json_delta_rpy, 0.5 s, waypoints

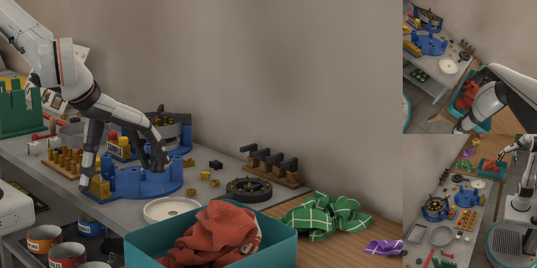R 222 -432 1037, 0 0 -100, 100 0 0, 136, tips 21 -16 175, 30 148 177, 6 149 178, -18 150 173, -40 147 146. Base. Camera -455 -1437 1513, 64 70 -31, 74 -68 -1

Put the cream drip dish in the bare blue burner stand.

{"arm": {"position": {"x": 0.0, "y": 0.6, "z": -36.7}, "rotation": {"roll": -0.2, "pitch": -0.1, "yaw": 0.0}, "thumb": {"thumb_x": -0.1, "thumb_y": 0.0, "thumb_z": 0.0}}, "base": {"forward": 0.0, "left": -0.3, "turn_left": 0.0}}
